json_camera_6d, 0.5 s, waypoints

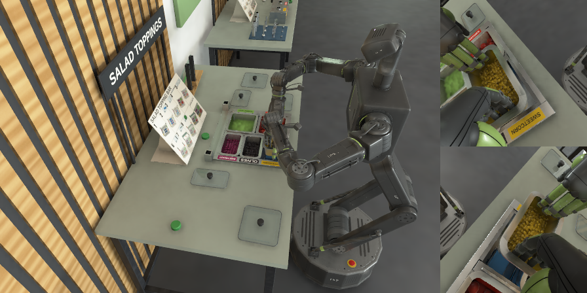R 297 -127 1668, 11 50 86, -19 86 -47, 81, tips 15 -1 124, 21 95 125, 4 95 125, -12 94 121, -28 96 107. L 250 24 1510, -1 90 44, -23 43 -87, 81, tips 15 1 125, 21 -95 125, 4 -96 125, -13 -95 122, -27 -95 107. Base. Camera 2019, -5 -73 -68
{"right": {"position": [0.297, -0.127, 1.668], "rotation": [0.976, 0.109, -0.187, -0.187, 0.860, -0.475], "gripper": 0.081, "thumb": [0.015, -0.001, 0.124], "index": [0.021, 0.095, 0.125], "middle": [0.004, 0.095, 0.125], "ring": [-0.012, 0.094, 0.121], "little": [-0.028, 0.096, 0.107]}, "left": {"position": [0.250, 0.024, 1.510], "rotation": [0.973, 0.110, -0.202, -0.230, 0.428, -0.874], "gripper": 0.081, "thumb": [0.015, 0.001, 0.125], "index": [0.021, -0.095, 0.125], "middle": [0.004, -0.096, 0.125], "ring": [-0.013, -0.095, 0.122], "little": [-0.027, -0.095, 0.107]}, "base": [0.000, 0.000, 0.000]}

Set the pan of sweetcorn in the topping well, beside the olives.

{"right": {"position": [0.301, -0.142, 1.691], "rotation": [0.973, 0.123, -0.197, -0.201, 0.870, -0.450], "gripper": 0.066, "thumb": [0.015, -0.001, 0.124], "index": [0.021, 0.077, 0.126], "middle": [0.005, 0.079, 0.125], "ring": [-0.012, 0.087, 0.122], "little": [-0.028, 0.095, 0.106]}, "left": {"position": [0.248, 0.022, 1.520], "rotation": [0.976, 0.104, -0.191, -0.217, 0.409, -0.886], "gripper": 0.066, "thumb": [0.015, 0.001, 0.125], "index": [0.020, -0.077, 0.127], "middle": [0.004, -0.077, 0.124], "ring": [-0.012, -0.087, 0.122], "little": [-0.027, -0.096, 0.106]}, "base": [0.000, 0.000, 0.000]}
